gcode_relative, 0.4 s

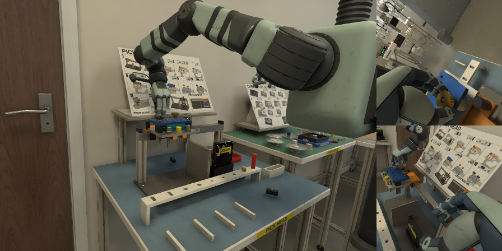R 378 -149 398, -29 50 -82, 87 50 -1, 35, tips 12 15 104, 20 63 105, 5 64 105, -9 34 55. L 479 278 276, -1 -2 -100, 98 -20 0, 19, tips 12 -23 104, 19 -55 105, 6 -54 105, -9 -36 47. Base. Camera -170 629 401, 79 -58 -21, -58 -81 5

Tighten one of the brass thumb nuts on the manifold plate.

T1 G91 G1 X0.0 Y0.0 Z0.0 A0.0 B0.0 C0.0 S35.5
T2 G91 G1 X0.3 Y3.1 Z0.8 A0.7 B0.0 C1.6 S5.6
T2 M100 (thumb) -3.7 15.1 5.5
T2 M100 (index) 1.1 -7.1 2.4
T2 M100 (middle) 1.0 -7.5 3.8
